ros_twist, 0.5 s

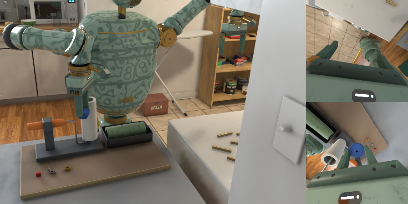R 533 -345 215, 0 0 -100, 79 -62 1, 43. L 411 390 305, 0 0 -100, 0 -100 0, 110. Base. Camera 1393 -608 635, -78 48 -40, 51 86 4

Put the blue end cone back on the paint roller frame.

right_twist: {linear: {x: -0.140, y: 0.054, z: 0.152}, angular: {x: -0.01, y: 0.00, z: -0.02}}
right_gripper: {position: 0.033}
left_twist: {linear: {x: 0.000, y: 0.000, z: 0.000}, angular: {x: 0.00, y: 0.00, z: 0.00}}
left_gripper: {position: 0.110}
cmd_vel: {linear: {x: 0.000, y: 0.000}, angular: {z: 0.000}}
